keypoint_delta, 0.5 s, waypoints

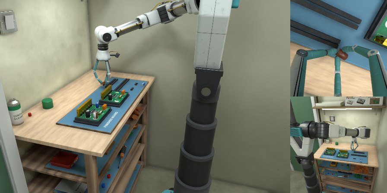R -231 521 1307, -1 100 1, -39 1 -92, 15, tips 0 -11 197, 15 7 199, -13 4 198. Base. Camera 567, 1 42 91, 100 -3 0

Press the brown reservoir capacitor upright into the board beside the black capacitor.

R474520460490501485515501510t500504500i485494495m512499497 B500500500
